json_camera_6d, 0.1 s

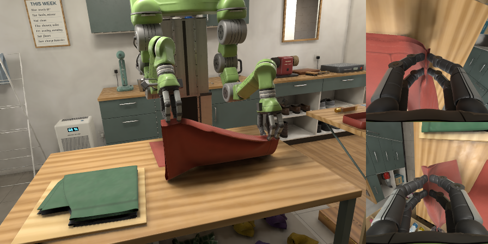R -34 -12 817, 16 97 -16, -24 20 95, 0, tips 18 -4 148, 18 12 147, -18 10 147, -18 -6 148. L 345 55 955, 12 99 7, 30 3 -95, 1, tips 18 6 146, 18 -11 145, -18 -9 146, -18 7 147. Base. Camera 488, -7 -95 -31
{"right": {"position": [-0.034, -0.012, 0.817], "rotation": [-0.957, 0.111, -0.266, -0.242, 0.195, 0.951], "gripper": 0.000, "thumb": [0.018, -0.004, 0.148], "index": [0.018, 0.012, 0.147], "middle": [-0.018, 0.010, 0.147], "ring": [-0.018, -0.006, 0.148]}, "left": {"position": [0.345, 0.055, 0.955], "rotation": [0.945, -0.132, 0.298, 0.304, 0.028, -0.952], "gripper": 0.001, "thumb": [0.018, 0.006, 0.146], "index": [0.018, -0.011, 0.145], "middle": [-0.018, -0.009, 0.146], "ring": [-0.018, 0.007, 0.147]}, "base": [0.000, 0.000, 0.000]}

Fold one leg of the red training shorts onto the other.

{"right": {"position": [-0.034, -0.012, 0.817], "rotation": [-0.958, 0.111, -0.266, -0.241, 0.198, 0.950], "gripper": 0.000, "thumb": [0.018, 0.022, 0.132], "index": [0.018, -0.025, 0.125], "middle": [-0.018, -0.025, 0.125], "ring": [-0.018, 0.029, 0.124]}, "left": {"position": [0.345, 0.055, 0.955], "rotation": [0.945, -0.132, 0.299, 0.305, 0.026, -0.952], "gripper": 0.000, "thumb": [0.019, -0.016, 0.133], "index": [0.018, 0.021, 0.127], "middle": [-0.018, 0.024, 0.126], "ring": [-0.018, -0.028, 0.124]}, "base": [-0.027, -0.002, 0.000]}
